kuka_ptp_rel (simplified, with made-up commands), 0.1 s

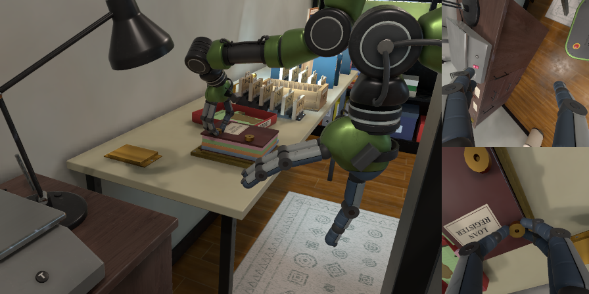R joints 23 2 79 -37 -95 -70, 386 -407 889, 0 0 -100, 67 74 0, 17, tips 0 -17 144, 12 17 146, -12 18 146. L joints -14 -49 136 1 -91 14, 233 219 1014, 59 -1 -81, -81 0 -59, 126, tips 0 75 145, 12 -74 147, -12 -74 147. Torso joints 826. Base. Camera 306 674 1286, 6 -92 -39, -100 -8 3

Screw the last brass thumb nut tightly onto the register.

R: PTP_REL {A1 0.77, A2 1.07, A3 -1.36, A4 2.81, A5 -3.05, A6 6.12}
R: GRIP(14.9)
R: SET_thumb({thumb_x 0.0, thumb_y -3.3, thumb_z 0.5})
R: SET_index({index_x 0.0, index_y 2.6, index_z 0.6})
R: SET_middle({middle_x 0.0, middle_y 3.0, middle_z 0.7})
